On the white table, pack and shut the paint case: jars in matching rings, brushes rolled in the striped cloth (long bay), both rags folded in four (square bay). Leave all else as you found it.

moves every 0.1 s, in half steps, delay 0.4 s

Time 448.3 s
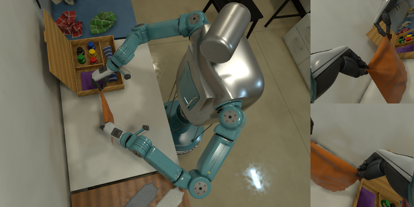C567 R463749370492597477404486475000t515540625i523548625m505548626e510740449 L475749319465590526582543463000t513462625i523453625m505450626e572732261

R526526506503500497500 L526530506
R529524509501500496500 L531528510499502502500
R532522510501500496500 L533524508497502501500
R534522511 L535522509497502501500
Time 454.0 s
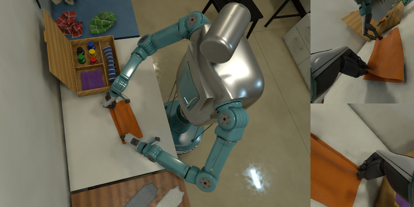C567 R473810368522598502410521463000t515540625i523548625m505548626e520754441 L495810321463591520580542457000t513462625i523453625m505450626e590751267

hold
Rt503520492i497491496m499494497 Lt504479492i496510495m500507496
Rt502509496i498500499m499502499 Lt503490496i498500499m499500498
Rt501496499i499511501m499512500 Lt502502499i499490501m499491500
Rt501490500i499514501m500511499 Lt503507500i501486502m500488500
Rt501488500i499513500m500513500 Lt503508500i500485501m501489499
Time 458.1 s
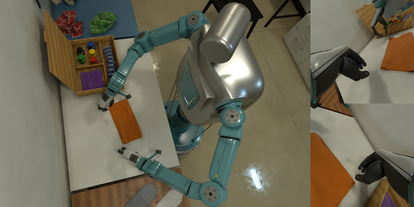C567 R469797363508600506424510436019t515530624i521564625m504564625e514748442 L498796301475593528588534467016t515469624i521438625m504438625e585722252

R514500492500478500500t500481500i500519500m500518500
R514500492500476500500t500482500i500518500m500519500
R514500492497476501500t501484499i500518499m500519500
R514502491497478501500t500486498m500514500
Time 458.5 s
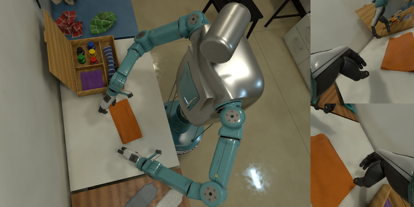C567 R471797361506600506432508427053t515513624i521581625m504581625e514748443 L498796301475593528588534467016t515469624i521438625m504438625e585722252

R514500491497478501500i500507499
R512500490497478501500t500495499
R514500491497478501500
R514500491498478499500
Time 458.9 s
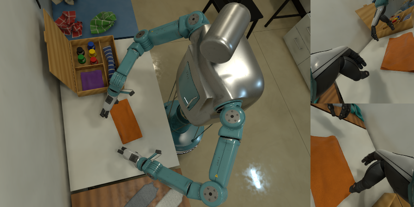C567 R475797359504600506447507415096t515491623i521605624m504605625e514747443 L498796301475593528588534467016t515469624i521438625m504438625e585722252

R514500491497478501500
R514502492497478501500
R514502492499476502500
R512502492499478502500
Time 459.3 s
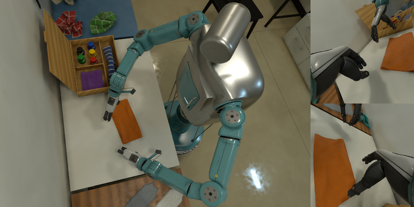C567 R477797358503600505460506409096t515488623i521606624m504606625e514747443 L498796301475593528588534467016t515469624i521438625m504438625e585722252

R512504490497478501500
R514504492498478499500
R516504493498478499500
R516506491498476499500
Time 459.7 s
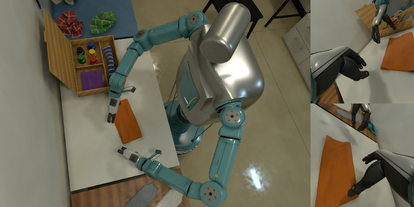C567 R480798356500600504476504403096t515488623i521606624m504606625e513746443 L498796301475593528588534467016t515469624i521438625m504438625e585722252

R514508491500476500500
R514508491500478500500
R514510491498478499500
R516510491498478499500
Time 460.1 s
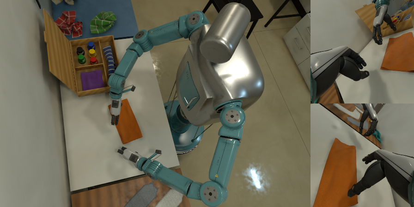C567 R483799354500600503492503400096t515488623i521606624m504606625e513746441 L498796301475593528588534467016t515469624i521438625m504438625e585722252

R516510491498478499500
R514510491500478500500
R514510492500478500500
R512510492498478499500
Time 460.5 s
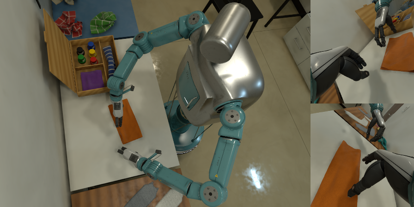C567 R486801352500600502511502401096t515488623i521606624m504606625e513746438 L498796301475593528588534467016t515469624i521438625m504438625e585722252

R511510494498478499500
R510510495498476499500
R510508495500478500500
R508512495500486500500
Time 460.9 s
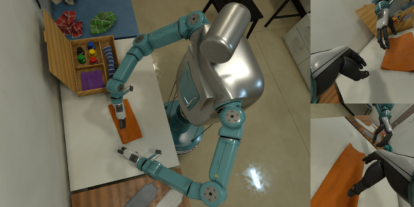C567 R489803350500600501526501404096t515488623i521606624m504606625e513746435 L498796301475593528588534467016t515469624i521438625m504438625e585722252

R509518493500492500500
R508524497
R504524500
R500522500
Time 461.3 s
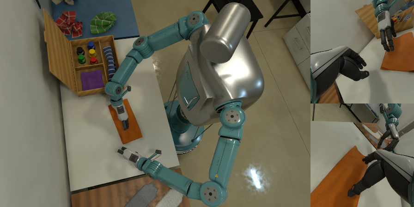C567 R491805349500600500539500408096t515488623i521606624m504606625e514746431 L498796301475593528588534467016t515469624i521438625m504438625e585722252

R498516499 L500498500
hold
R500502500
hold
